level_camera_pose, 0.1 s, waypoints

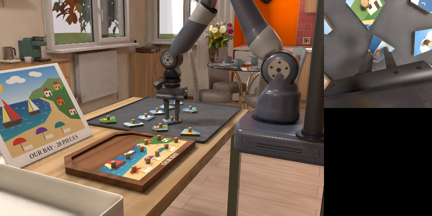R 39 347 1240, 1 100 0, -92 1 38, 30. Base. Camera 376, 0 24 97, 100 0 0
R510587560501600500408501538030 B500500500

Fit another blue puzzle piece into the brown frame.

R510587560501600500408501538000
